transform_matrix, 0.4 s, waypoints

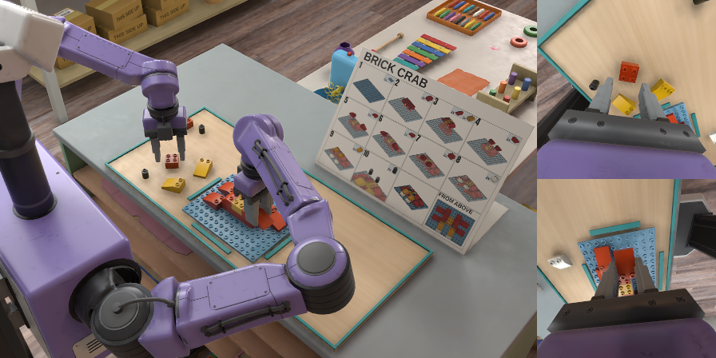R 444 -90 79, -1 0 -100, -99 -11 1, 30. L 421 212 56, 0 0 -100, 82 -58 0, 46. Base. Camera -112 -772 1004, 47 55 -68, 76 -65 0
right matrix: 0.107 -0.994 -0.006 0.444 -0.994 -0.107 0.000 -0.090 -0.001 0.006 -1.000 0.079; gripper: 0.030
left matrix: 0.577 0.817 -0.004 0.421 0.817 -0.577 -0.003 0.212 -0.005 -0.002 -1.000 0.056; gripper: 0.046
base: 0.000 0.000 0.000

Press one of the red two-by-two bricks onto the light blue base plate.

right matrix: 0.104 -0.995 -0.006 0.443 -0.995 -0.104 -0.001 -0.089 0.000 0.006 -1.000 0.044; gripper: 0.021
left matrix: 0.576 0.817 -0.005 0.422 0.817 -0.576 -0.003 0.213 -0.005 -0.002 -1.000 0.032
base: 0.000 0.000 0.001
